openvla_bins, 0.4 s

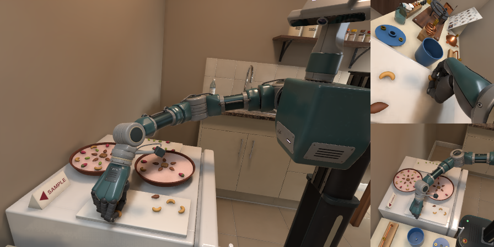R -187 250 514, -10 93 34, -20 32 -93, 0, tips 17 35 106, 19 56 107, 7 43 72, -10 40 64, -21 39 58. Base. Camera 432, 9 -94 -33

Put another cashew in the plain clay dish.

135 94 156 131 95 116 0 128 130 128 128 127 128 128 128 126 128 128 126 128 129 126 128 128 128
